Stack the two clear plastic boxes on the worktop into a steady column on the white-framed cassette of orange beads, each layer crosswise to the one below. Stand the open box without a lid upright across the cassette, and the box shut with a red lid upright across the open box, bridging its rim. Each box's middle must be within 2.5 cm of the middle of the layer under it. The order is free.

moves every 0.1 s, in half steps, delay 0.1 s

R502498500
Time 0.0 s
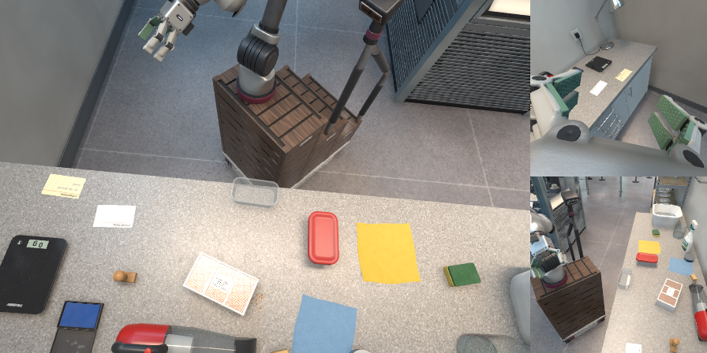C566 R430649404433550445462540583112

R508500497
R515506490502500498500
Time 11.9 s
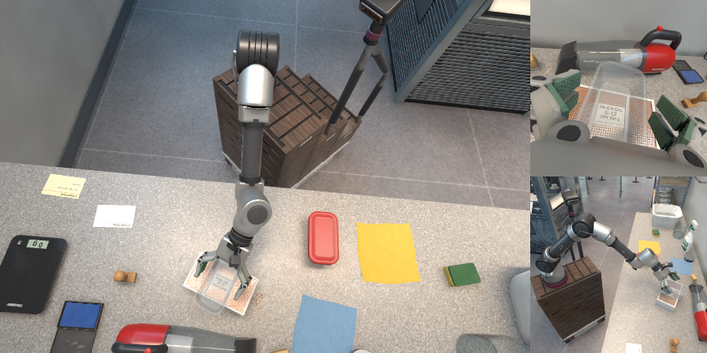C566 R483714257463557427411500545112

R516448532
R527436544500498500500
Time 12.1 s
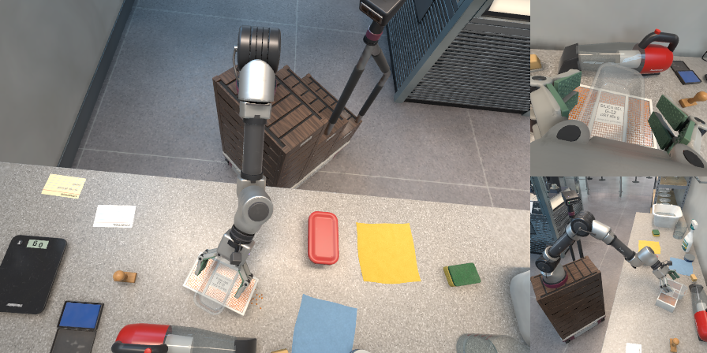C566 R484711259463557427411500545112

R550444552500496500500
R570462557500492500500
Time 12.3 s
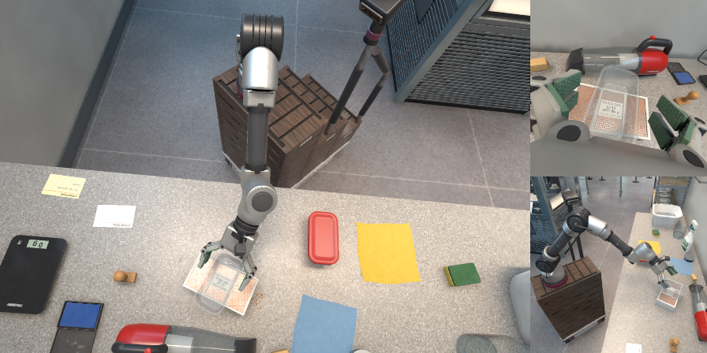C566 R488704264464557426410500544112

R586484559500490500500
R592500557498488500500
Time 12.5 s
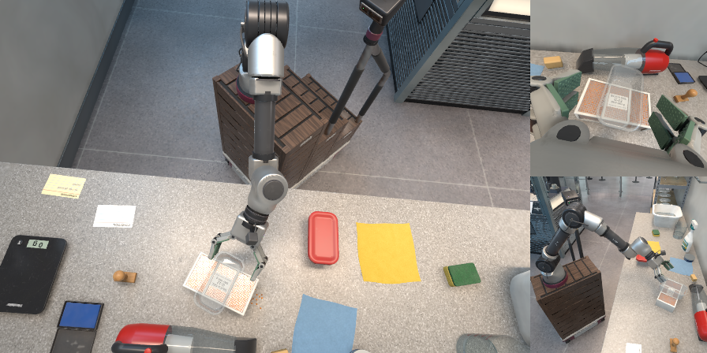C566 R495701270466557425409500541112

R596512556498486500500
R596518554500484500500
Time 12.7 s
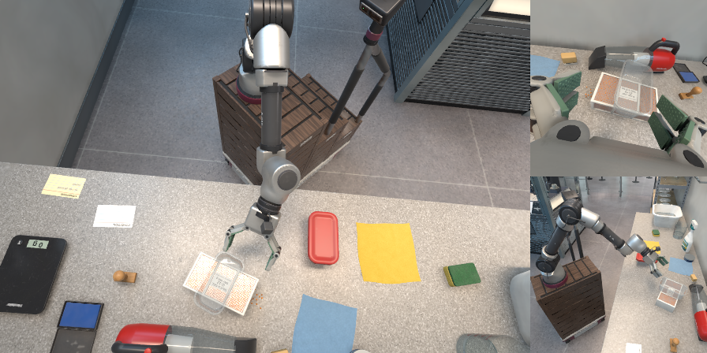C566 R505702276469556423407500537112

R597520552500484500500
R597520552500486500500
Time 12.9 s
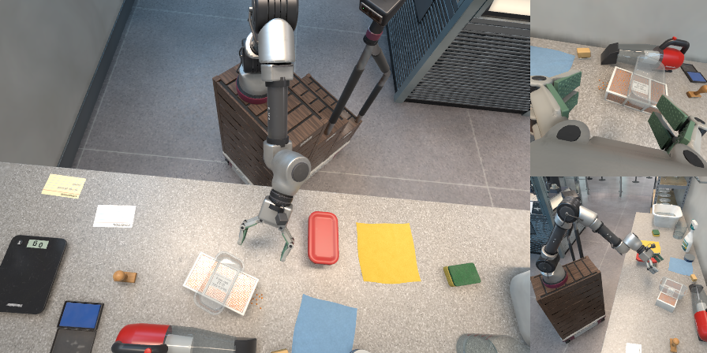C566 R515704281473556422405500532112

R597520552500486500500
R597520552500484500500
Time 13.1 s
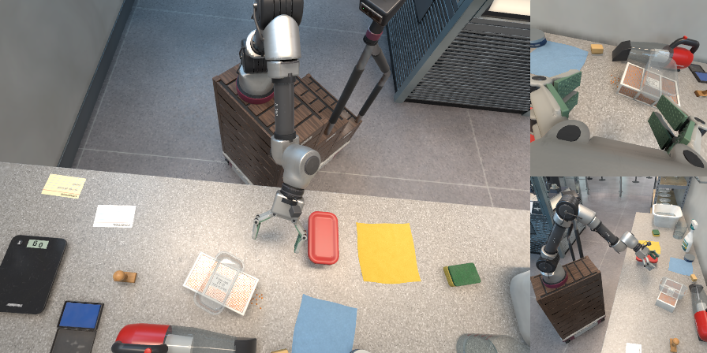C566 R525706287477556420404500528112

R597520552498484500500
R598520554498486500500
